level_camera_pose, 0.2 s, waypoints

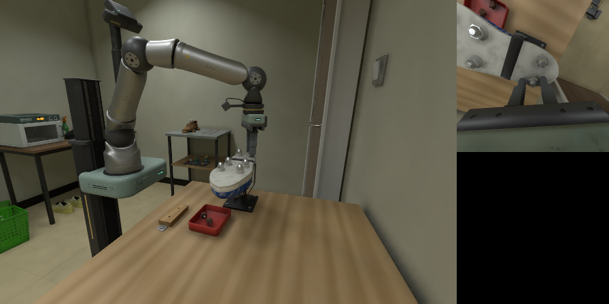R 78 164 670, 0 100 0, -17 0 99, 27. Base. Camera 348, 0 25 97, 100 -1 0
R520541417500600500483500599027 B500500500

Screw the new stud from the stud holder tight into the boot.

R519541417500600500413500549027 B500499500
